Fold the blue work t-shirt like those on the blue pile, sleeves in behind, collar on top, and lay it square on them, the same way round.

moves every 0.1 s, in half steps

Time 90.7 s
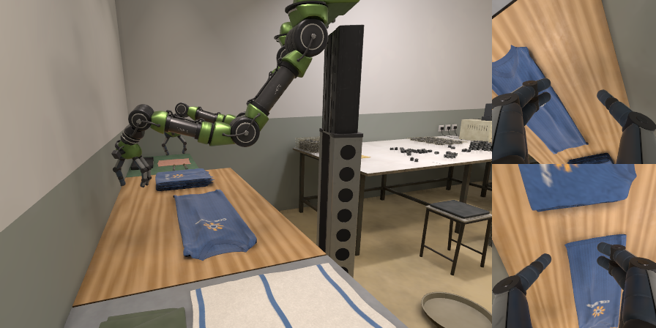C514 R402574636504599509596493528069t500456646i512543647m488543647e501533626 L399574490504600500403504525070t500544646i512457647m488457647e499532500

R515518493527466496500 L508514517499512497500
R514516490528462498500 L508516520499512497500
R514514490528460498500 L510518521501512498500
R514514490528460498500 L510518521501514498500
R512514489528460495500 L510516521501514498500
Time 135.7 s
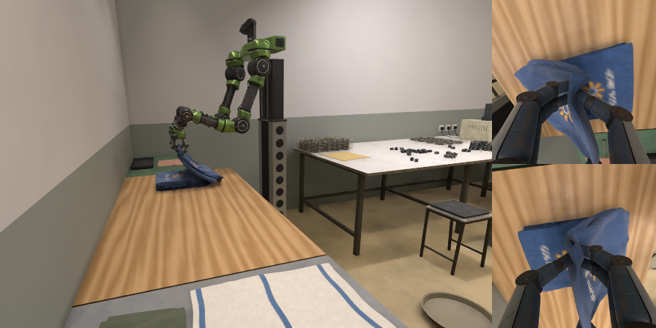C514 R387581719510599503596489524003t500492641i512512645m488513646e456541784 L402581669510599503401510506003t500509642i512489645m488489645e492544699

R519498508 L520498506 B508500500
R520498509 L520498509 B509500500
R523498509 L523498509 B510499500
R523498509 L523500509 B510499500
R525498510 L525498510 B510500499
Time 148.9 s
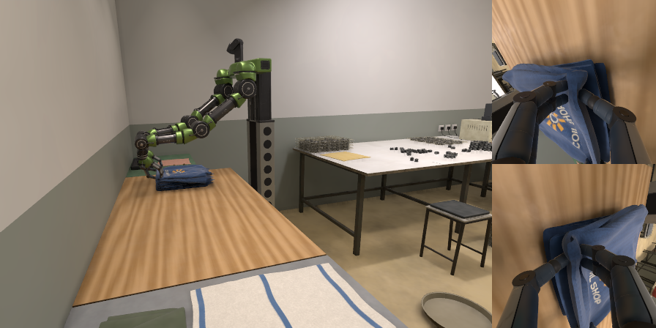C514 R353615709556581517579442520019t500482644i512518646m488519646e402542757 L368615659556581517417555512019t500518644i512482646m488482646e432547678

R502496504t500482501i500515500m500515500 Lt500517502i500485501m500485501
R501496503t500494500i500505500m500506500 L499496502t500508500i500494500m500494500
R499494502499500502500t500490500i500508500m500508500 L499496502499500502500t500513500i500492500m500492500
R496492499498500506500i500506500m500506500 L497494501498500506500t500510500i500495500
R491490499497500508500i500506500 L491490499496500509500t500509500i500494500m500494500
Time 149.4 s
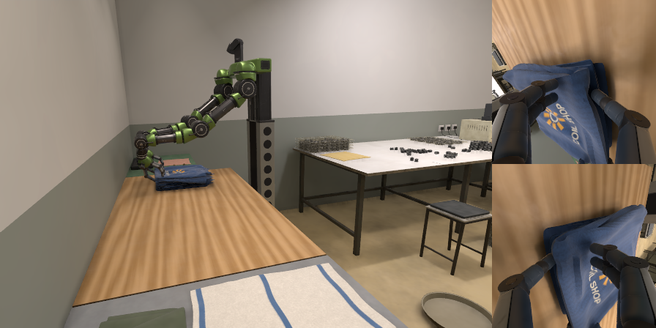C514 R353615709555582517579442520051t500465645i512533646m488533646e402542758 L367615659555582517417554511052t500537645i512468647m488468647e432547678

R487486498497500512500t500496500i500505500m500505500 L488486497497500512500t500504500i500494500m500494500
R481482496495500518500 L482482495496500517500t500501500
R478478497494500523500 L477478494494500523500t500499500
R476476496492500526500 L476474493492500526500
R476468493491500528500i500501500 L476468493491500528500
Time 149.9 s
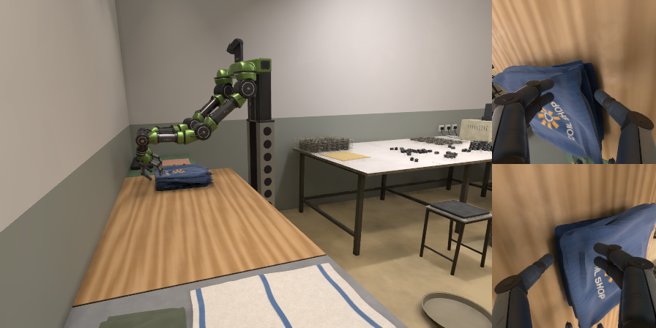C514 R348611708544589514586454522059t500461645i512537646m488538646e405548760 L363612657544589514410544509060t500540645i512462647m488462647e435551679

R477464494491500528500 L477462494491500528500
R482454495492500529500 L481456496490500529500
R488448497492500529500 L488448499491500530500
R500440500491500530500 L499440502491500530500
R511436505490500529500 L512434503492500529500
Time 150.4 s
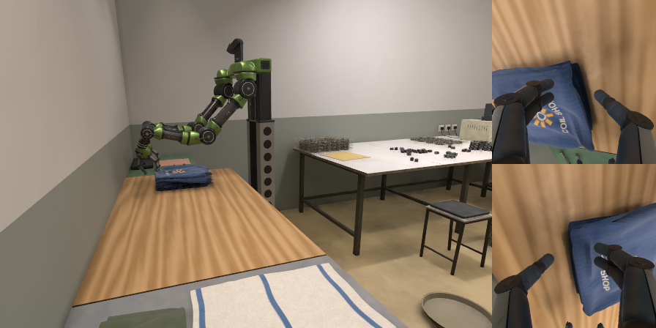C514 R344603706525596508593474524059t500461645i512538646m488538646e411555763 L358603656525597507403524507060t500540645i512462647m488462647e442558681

R525434510491500528500 L526434508492500526500
R537434513492500526500 L538434512493500524500
R548438516494500523500 L548440516494500523500
R558446518495500521500 L558446518494500520500
R564454520496500517500 L564454520495500518500
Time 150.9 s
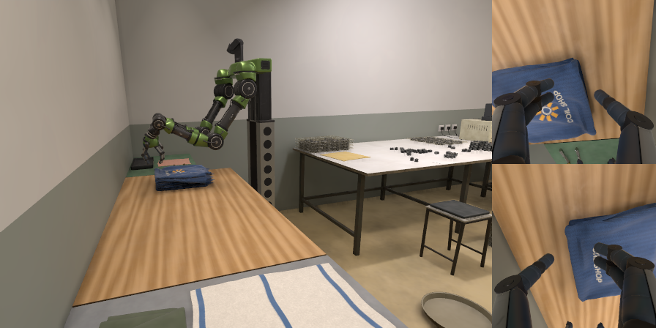C514 R350590708507600502597493525060t500461645i512538646m488538646e421565768 L365590658507600502400507506060t500540645i512462647m488462647e453567685

R567462522495500514500 L566462521495500514500
R564470520498500511500 L563470521496500509500
R557480520 L557478520
R548486516 L548486516
R537492513 L538492512
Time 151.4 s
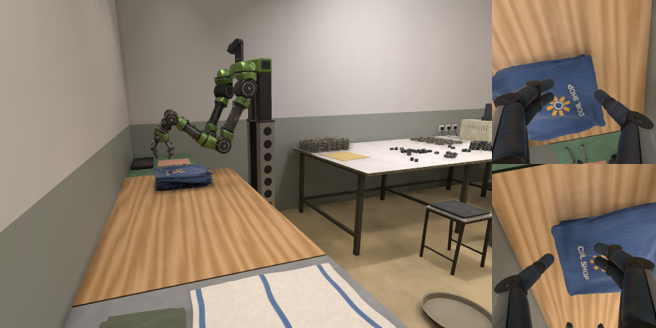C514 R363584712499600500597501525060t500461645i512538646m488538646e430571772 L377584662499600500400499506060t500540645i512462647m488462647e463574689

R526494508 L526494508
hold
hold
hold
hold
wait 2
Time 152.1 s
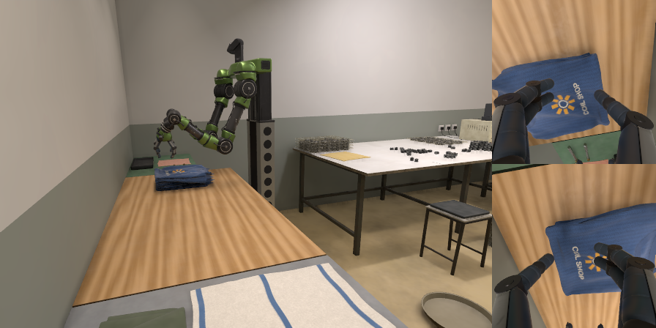C514 R366583713499600501597500525060t500461645i512538646m488538646e432572773 L380584662500600500400500506060t500540645i512462647m488462647e465575689

R502498501
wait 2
L504500501502500501500t500508500i500491500m500491500
L508500498502502504500t500515500i500485500m500485500
L516502494503504507500t500513500
L524504490503508507500
L536506486505510511500
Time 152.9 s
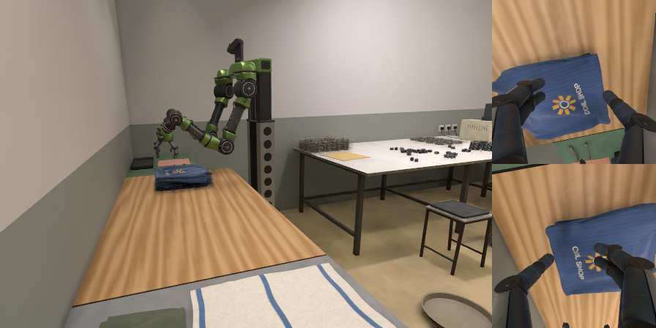C514 R366583713499600501597500525060t500461645i512538646m488538646e432572773 L382584662497600501400497508088t500553646i512448647m488448647e468576689

L544508482505512513500
L554514478508514517500i500499500
L561518479508518517500
L567520480509520518500
L567520483509520518500
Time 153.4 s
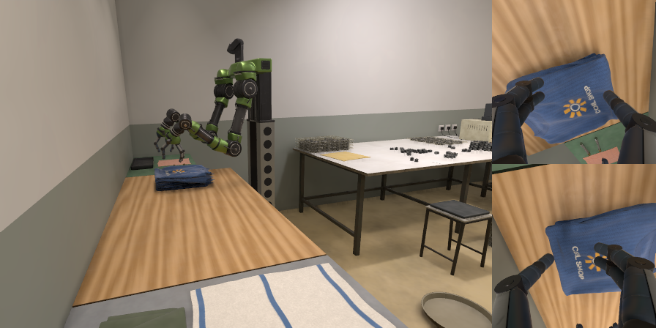C514 R366583713499600501597500525060t500461645i512538646m488538646e432572773 L392587657487599507403486519089t500554646i512447647m488448647e479579690

L566522485508518520500
L566526489508518520500
L564526491508518520500
L563528492509518518500
L561528496509518518500
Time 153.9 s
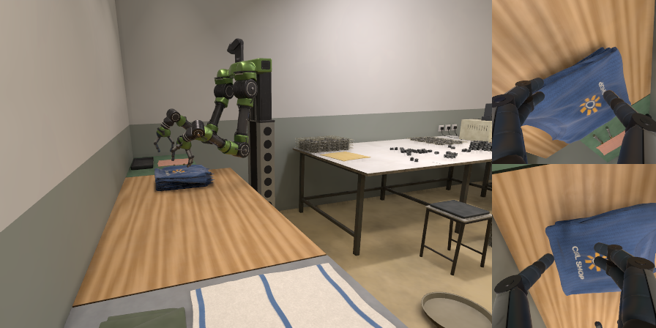C514 R366583713499600501597500525060t500461645i512538646m488538646e432572773 L405592655474595516409471530089t500554646i512447647m488448647e492582694

L560530497509520518500
L558530501510520521500
L555528504510520521500
L552528506508518520500
L548530508509518518500
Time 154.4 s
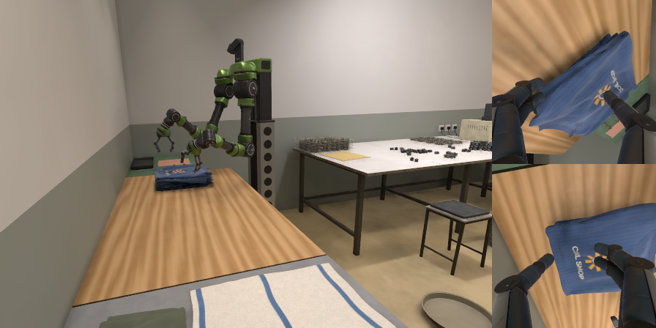C514 R366583713499600501597500525060t500461645i512538646m488538646e432572773 L416598654464590525418457538089t500554646i512447647m488448647e499583700

L545530509509518518500
L541530511509520518500
L538528512509520518500
L533528513509520518500
L529526515509518518500
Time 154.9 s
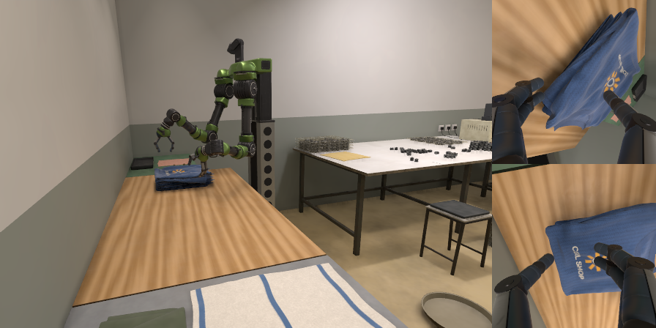C514 R366583713499600501597500525060t500461645i512538646m488538646e432572773 L425604657456582537432443546089t500554646i512447647m488448647e501583703

L522524517508518520500
L516522519509518518500
L510518517508516517500
L507514515505514513500
L504510512505510511500
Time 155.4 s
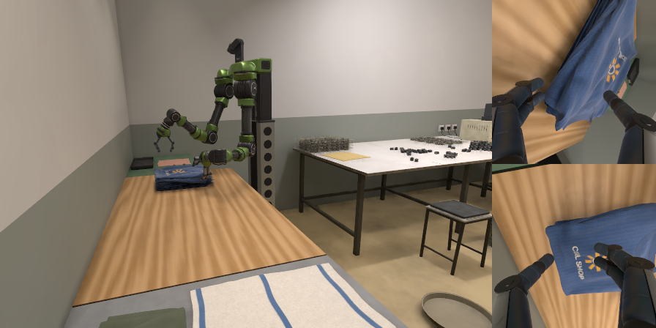C514 R366583713499600501597500525060t500461645i512538646m488538646e432572773 L428609660451573547446432549089t500554646i512447647m488448647e501583703

L500508510503508507500
L499504509502506504500
L497504515501504503500
L495504521
L495506528
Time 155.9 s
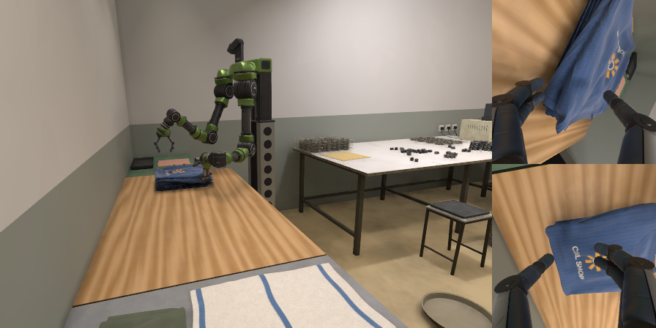C514 R366583713499600501597500525060t500461645i512538646m488538646e432572773 L427610662450571551451429550089t500554646i512447647m488448647e501583703

L493504532
L493500532
L491496530
L494494530
L494492530
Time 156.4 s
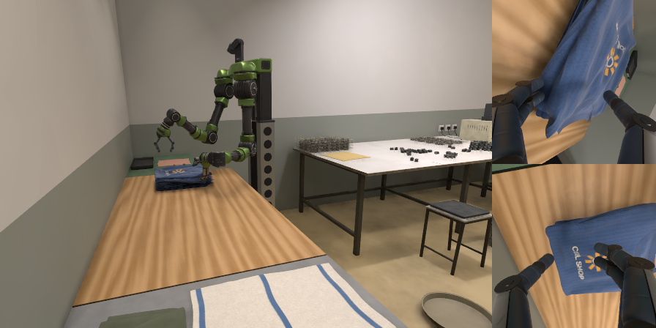C514 R366583713499600501597500525060t500461645i512538646m488538646e432572773 L426611668451571550451429551089t500554646i512447647m488447647e503583707

L492490529
L492488529
L494488527
L495490525
L495492525
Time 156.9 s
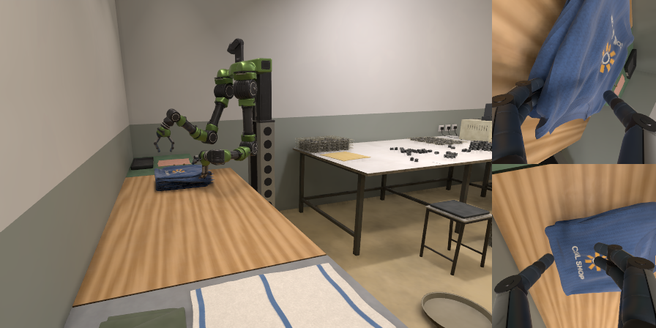C514 R366583713499600501597500525060t500461645i512538646m488538646e432572773 L424609673451571550450429551090t500554646i512447647m488445646e505583710

L496494524
L495498521
L496498517m500502501
L497500512
hold
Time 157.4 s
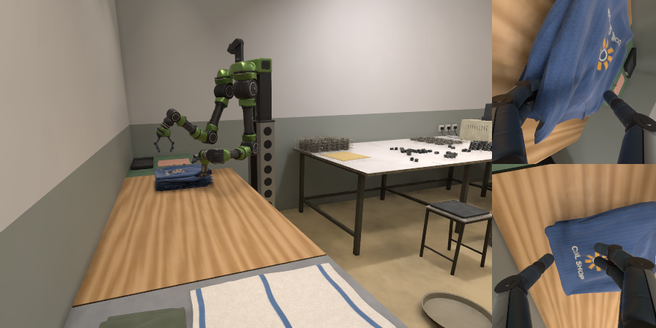C514 R366583713499600501597500525060t500461645i512538646m488538646e432572773 L423608677451571550450429551090t500554646i512447647m488447647e507583712

Lm500501500
hold
L502498501
hold
Lm500499500
L502498504
L500498507i500499500
L499498512
L498498513m500499499
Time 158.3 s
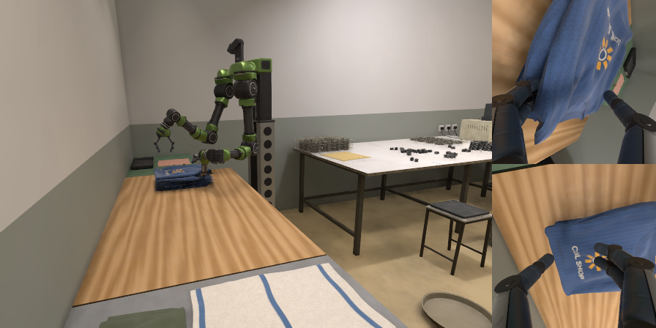C514 R366583713499600501597500525060t500461645i512538646m488538646e432572773 L423608678450571550451429551090t500554646i512447647m488447647e507583712

L498498513
L499498512
hold
hold
hold
hold
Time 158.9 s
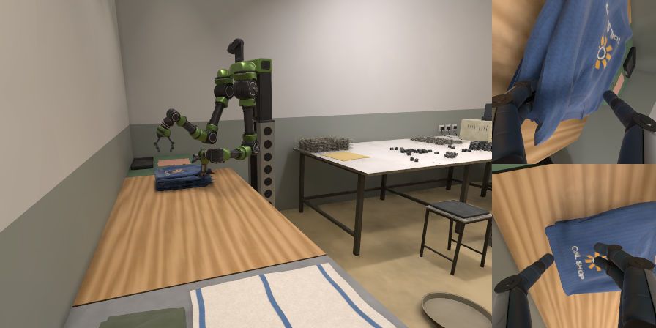C514 R366583713499600501597500525060t500461645i512538646m488538646e432572773 L423608679451571550451429551090t500554646i512447647m488447646e508583713

Lm500500501
R502500501498500499500t500492500i500509500m500509500 L499498504
R503500499497502498500t500485500i500515500m500515500 L499494504502498501500m500501501
R506502499493506495500 L499492504i500501500
R508504496490510493500m500508500 L502488501
R511506495484514491500 L507488497
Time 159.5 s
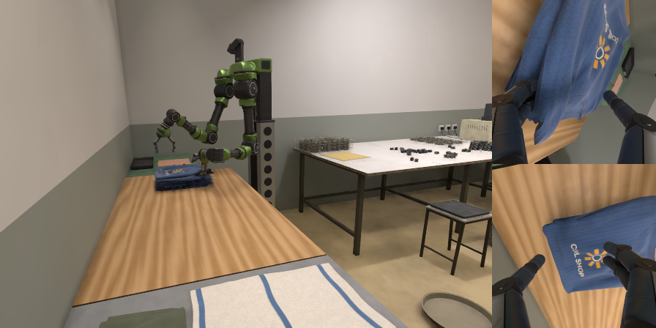C514 R366584712501600498597499522087t500447645i512552647m488552647e432572773 L422607680450570551450429550090t500554646i512447647m488447647e508583714

R516508491477518487500 L510488492
R517508490475524483500 L515490489
R519508486472526481500 L519492484
R519506486470528480500 L524492480
R519504486470528480500 L526492476
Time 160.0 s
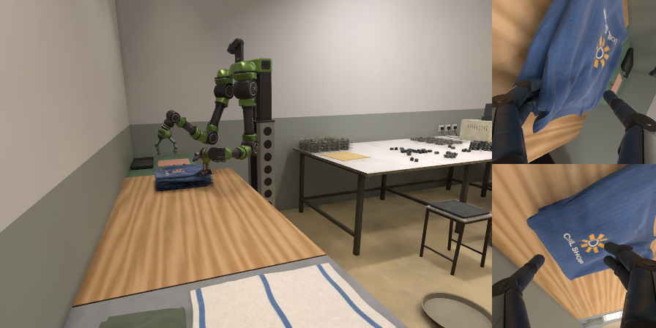C514 R370586709512597477599489506089t500446645i512552646m488553647e432573776 L426605676450570551451429550090t500554646i512447647m488447647e507583713

R518502488471530478500 L528492473
R518500488473530476500 L530490470
R517498490471530475500 L526490472498500499500
R515496489471530475500 L518492481498498499500
R514494490473530476500 L511492488498496496500
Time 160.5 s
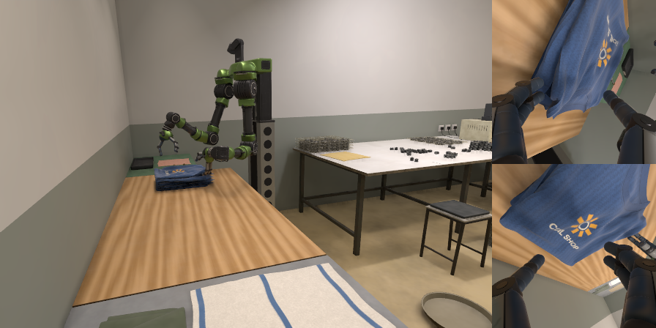C514 R373586705519588457596474490089t500446645i512552646m488553647e433575780 L430603671450570550450429550089t500554646i512447647m488447647e505583711

R511492491473532476500 L510492492496494495500
R510490492474532475500 L511488491494490491500
R510490492474532475500 L511484488492486490500
R509488494475532473500 L510480485491482489500
R506488495476532474500 L509476484489482488500
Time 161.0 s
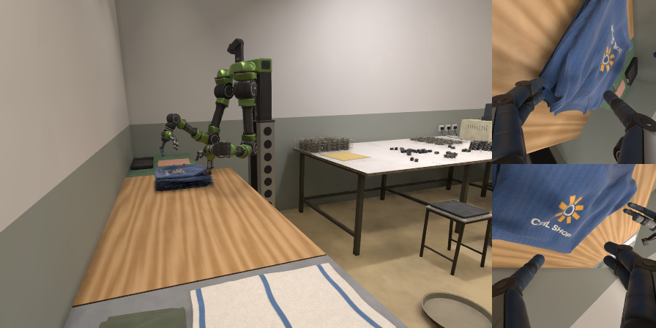C514 R375584703521575437586455475089t500446645i512552646m488553647e435576783 L432601668450575544443434548089t500554646i512447647m488447647e506583713

R505488496476532474500 L507476486489482488500
R504488498476532474500 L503474488490482486500
R503486499478534473500 L501474488490482486500
R500484500476534471500 L497472491490482486500
R499486502479534471500 L496472492491484489500
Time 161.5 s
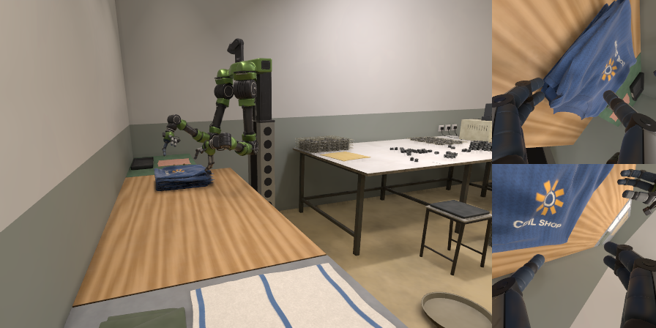C514 R375581701516557420566433465089t500446645i512552646m488553647e437578787 L433596665454583530429445544089t500554646i512447647m488447647e507583715

R498486503479532471500 L495474494492484490500
R497486505479532471500 L496478495493488493500
R495486507479534471500 L497484498496492495500
R494488508480534469500 L498490499497496498500
R493488510480534469500
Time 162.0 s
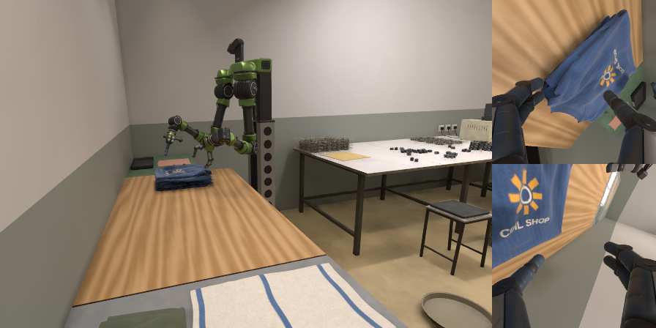C514 R374578702506542410541416463089t500446645i512552646m488553647e439579791 L432593663456586524424449541089t500554646i512447647m488447647e507583715

R492490512481534468500
R493492514481534468500
R493492514481534468500
R490492518482532466500
R490494518484532467500
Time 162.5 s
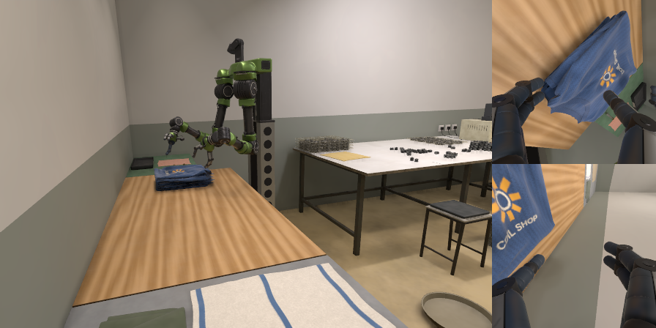C514 R372576705492530405512406469089t500446645i512552646m488553647e443580794 L432592663456586524424450541089t500554646i512447647m488447647e507583715

R491496520484532467500
R491498520485534465500
R491500523483534464500
R490502525483532464500
R490504525485532465500
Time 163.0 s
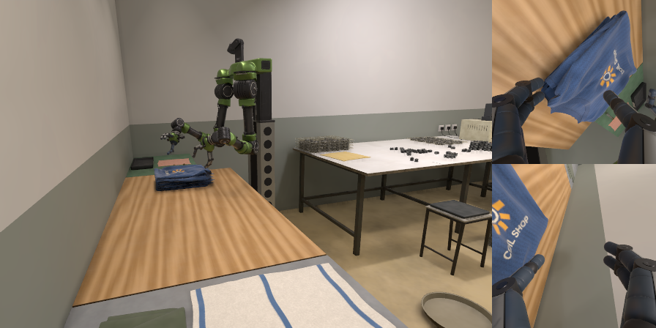C514 R369576709476524406481404481089t500446645i512552646m488553647e446582798 L432593663456586524424450541089t500554646i512447647m488447647e507583715

R492506526486532464500
R494508527486532464500
R494508527486532464500
R494512530487532462500
R494512530487530462500
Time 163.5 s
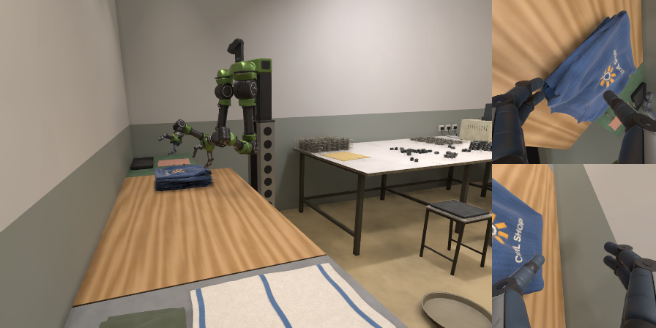C514 R367578714460523411454411497089t500446645i512552646m488553647e450582801 L432592663456586524424450541089t500554646i512447647m488447647e507583715

R497514529486530461500
R500516529487530459500
R500518532488530460500
R502520533488530460500
R505522532488528460500
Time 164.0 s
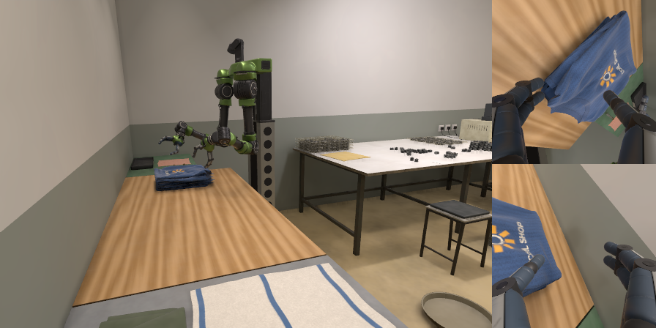C514 R366582721449529419433428517089t500446645i512552646m488553647e455583804 L432593663456586524424450541089t500554646i512447647m488447647e507583715

R507524532489528459500
R509524530489528459500
R511526530489528459500
R511526530488528458500
R515526532489526456500
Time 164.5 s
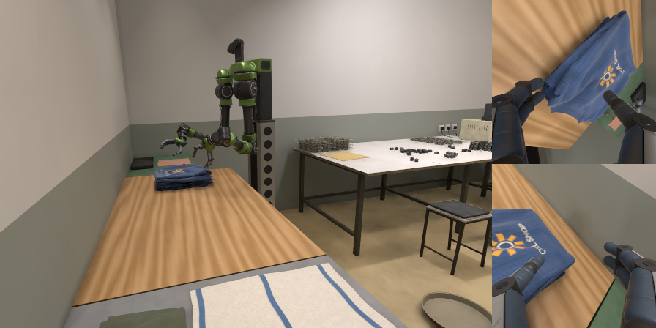C514 R367587726444538426421450535089t500446645i512552646m488553647e460583806 L432593663456586524424450541089t500554646i512447647m488447647e507583715

R516526530489526456500
R520528528491526457500
R522530527491526457500
R525528527489524456500
R526528525489524456500
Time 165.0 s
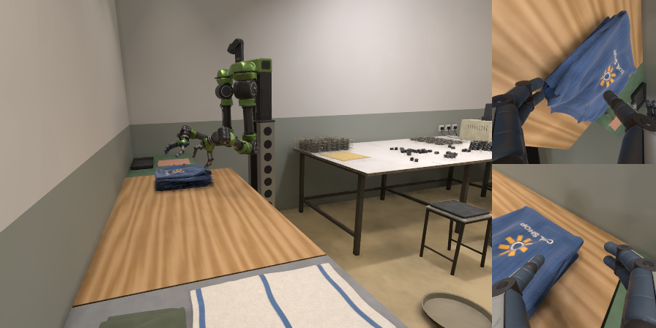C514 R372594733445551434418482554089t500446645i512552646m488553647e465583808 L432592663456586524424450541089t500554646i512447647m488447647e507583715

R529528525490522454500
R530528523490522454500
R533526523490520454500
R534524521490520454500
R537524520490520454500
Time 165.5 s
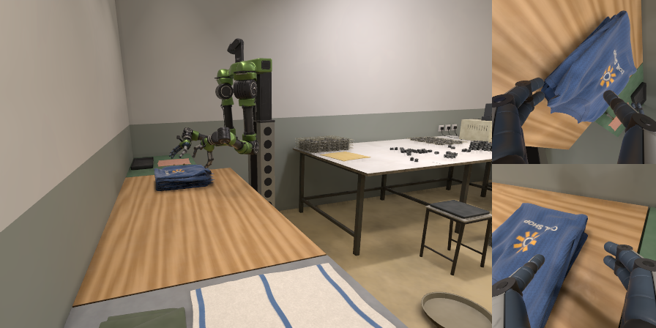C514 R377599737453563438425509565089t500446645i512552646m488553647e470583810 L432593663456586524424450541089t500554646i512447647m488447647e507583715

R540524520490520454500
R541522518490518454500
R542520517490518452500
R543518515490518452500
R544516513490516452500
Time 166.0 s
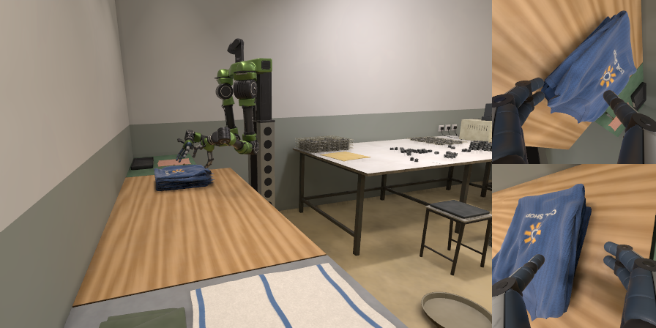C514 R387604741469572438445540573089t500446645i512552646m488553647e476582811 L432592663456586524424450541089t500554646i512447647m488447647e507583715

R547514513488516453500
R545510512488514453500
R548508511490514452500
R548506508490512452500
R548504508488512453500
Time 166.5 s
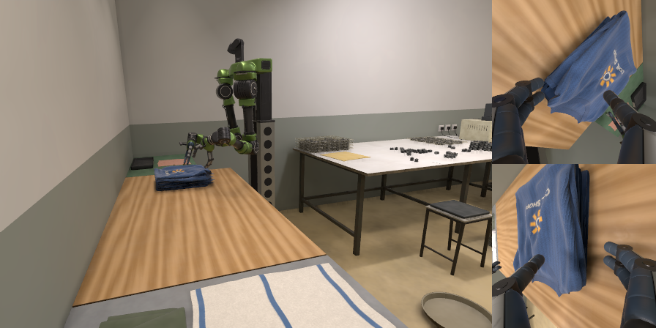C514 R397606743488575435470560574089t500446645i512552646m488553647e481581811 L432592663456586524424450541089t500554646i512447647m488447647e507583715

R546502507488510453500
R542500507489510459500
R535498505490508464500
R527498504494506474500
R519498504495504482500
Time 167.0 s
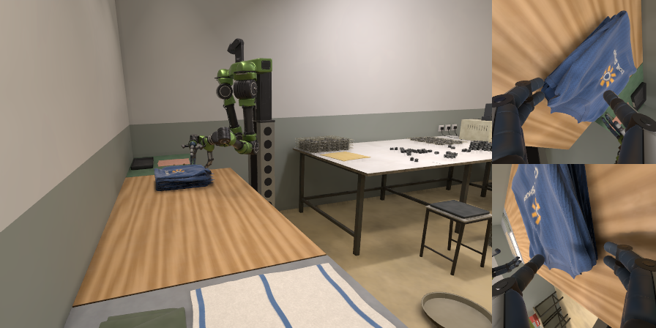C514 R404606743503571430492570571089t500446645i512552646m488553647e485580812 L432592663456586524424450541089t500554646i512447647m488447647e507583715

R513498502498502489500
hold
hold
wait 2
R498502496
R496508492500498500500
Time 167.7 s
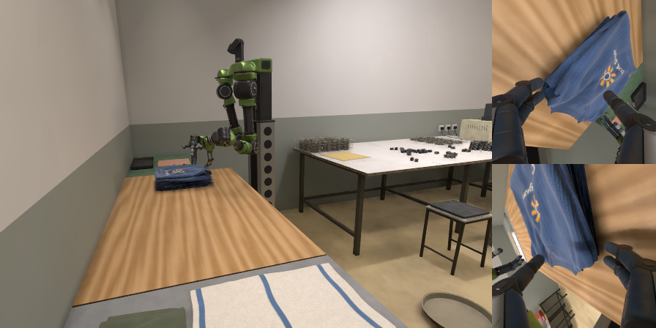C514 R406606743505571429495571570089t500446645i512552646m488553647e486580812 L432592663456586524424450541089t500554646i512447647m488447647e507583715

R497514486
R501518484
R506520480
R509518477
R510514475
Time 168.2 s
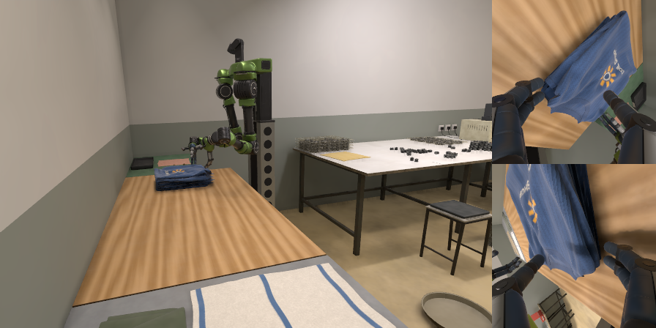C514 R405610740506571430494571570089t500446645i512552646m488553647e484580813 L432592663456586524424450541089t500554646i512447647m488447647e507583715

R511512474
R511506474
R511500474
R509494472
R509490472
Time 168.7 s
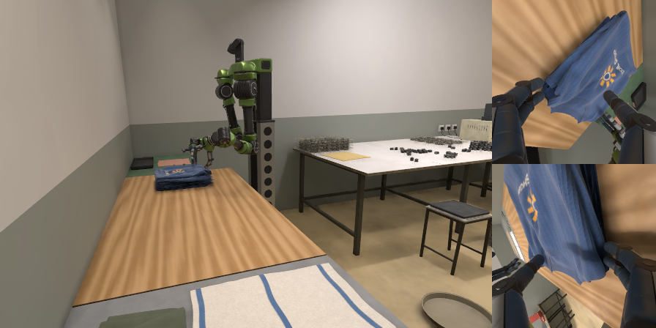C514 R407611735506571430494571571089t500446645i512552646m488553647e484580815 L432592663456586524424450541089t500554646i512447647m488447647e507583715

R510486475
R509484477
R510486478
R509488477
R507490478
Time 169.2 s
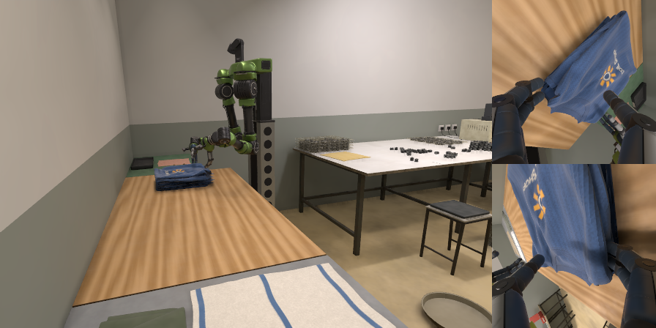C514 R409609729506571430494571571090t500446645i512553646m488554647e483581817 L432592663456586524424450541089t500554646i512447647m488447647e507583715

R507492478
R508494481
R507498483m500499500
R505498489
R504500491
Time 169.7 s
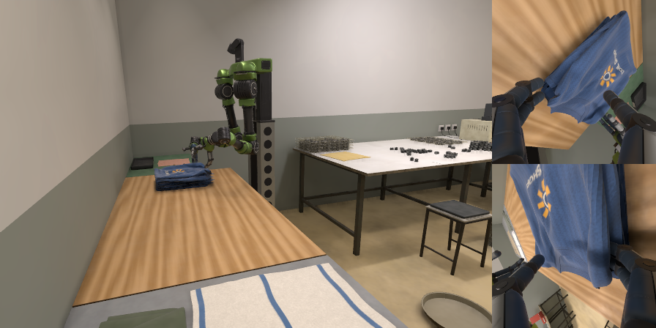C514 R410608725506571430494571571090t500446645i512553646m488553647e481581817 L432592663456586524424450541089t500554646i512447647m488447647e507583715

hold
hold
hold
hold
R502500497
R503502495498502499500i500501500
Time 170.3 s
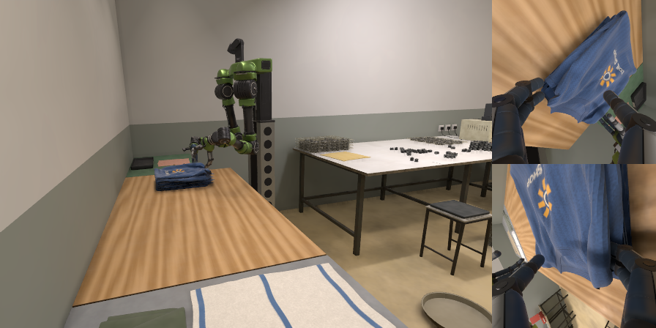C514 R410608724506571430494571571089t500446645i512553646m488553647e481581818 L432592663456586524424450541089t500554646i512447647m488447647e507583715

R505502493
R503500495
Ri500500501
hold
R503494499
R503490499
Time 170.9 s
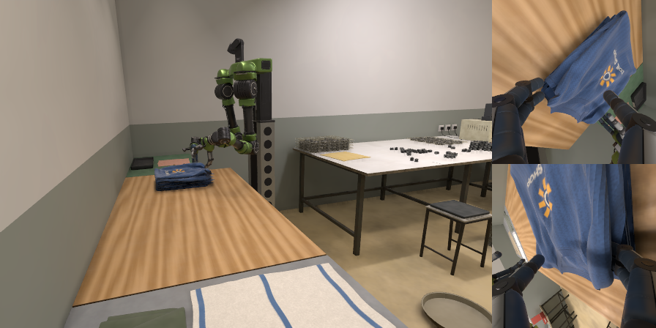C514 R411608723506570429495571570090t500446645i512554647m488553647e481581818 L432592663456586524424450541089t500554646i512447647m488447647e507583715

R503488502
R503490507
R504492515i500500499
R505492521
R508494527
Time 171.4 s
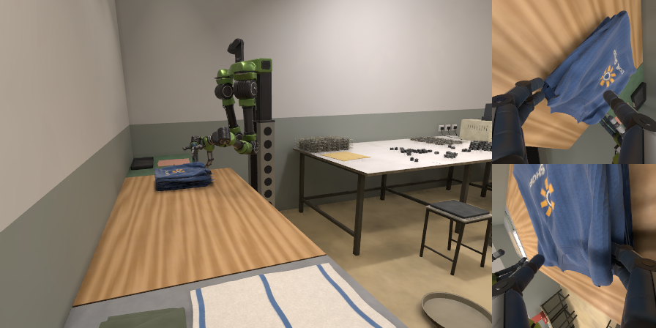C514 R411606724506570429495571570090t500446645i512553647m488553647e482580818 L432593663456586524424450541089t500554646i512447647m488447647e507583715

R510494531
R511496537
R512494540
R509492543
R508490542
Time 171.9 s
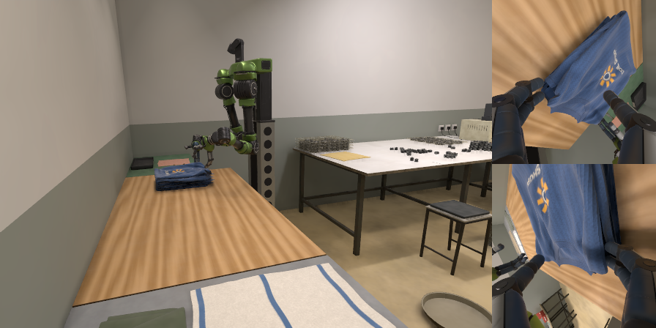C514 R413605732506570429495571570090t500446645i512553646m488553647e488579818 L432592663456586524424450541089t500554646i512447647m488447647e507583715

R505492532502500501500
R503492521504502501500
R503492514507506500500
R503488514511510498500
R501484516516514499500
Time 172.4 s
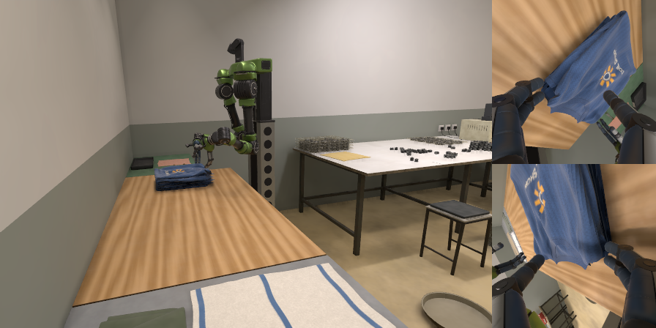C514 R413603737504573431497569572090t500446645i512553646m488553647e491578818 L432592663456586524424450541089t500554646i512447647m488447647e507583715

R500478514518516498500
R498476513520518499500
R496472509520518499500
R494472505520518499500
R492470502523518499500
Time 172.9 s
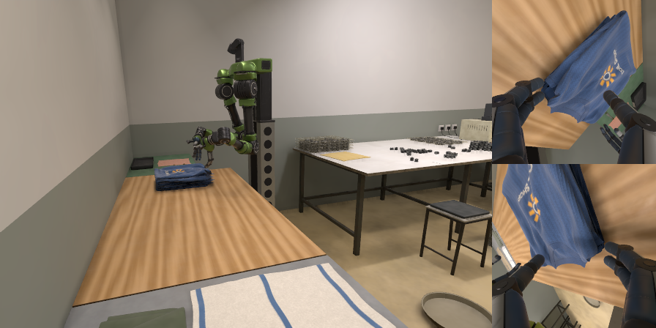C514 R413599740497581442507558581090t500446645i512553646m488553647e493577821 L432592663456586524424450541089t500554646i512447647m488447647e507583715

R488468497523520499500
R487466491520520499500
R486466488517518500500
R488470489516514499500
R491478492513510499500
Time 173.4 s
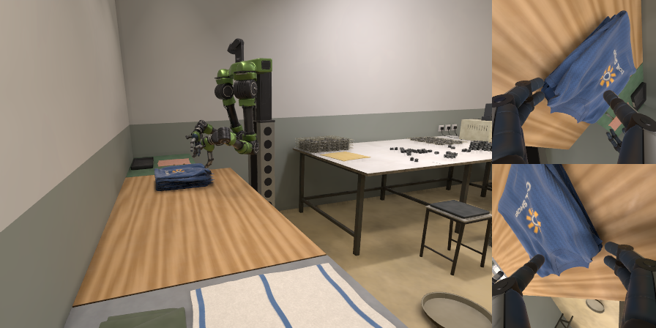C514 R410593738492589455518546587090t500446645i512553646m488553647e486579823 L432592663456586524424450541089t500554646i512447647m488447647e507583715

R495484494
R498492496504504501500
hold
hold
hold
